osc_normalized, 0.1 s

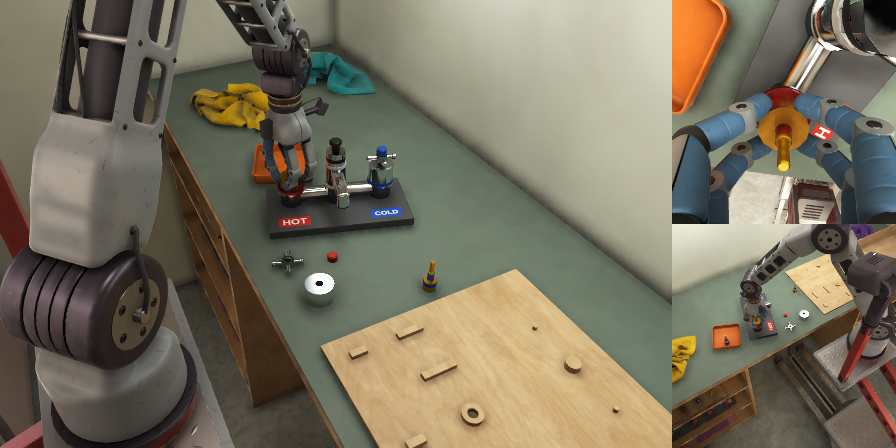R 659 350 82, 0 0 -100, 22 -98 0, 16, tips 19 -16 146, 18 16 146, -18 17 146, -18 -17 146. Base. Camera 348 -484 690, 34 69 -64, 90 -44 -1

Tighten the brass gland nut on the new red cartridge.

[0.000, 0.000, 0.000, 0.000, 0.000, 0.014, 0.78, 0.003, -0.034, 0.013, -0.003, 0.050, 0.019, -0.003, 0.057, 0.022, -0.003, -0.054, 0.022, 0.000, 0.000, 0.000]
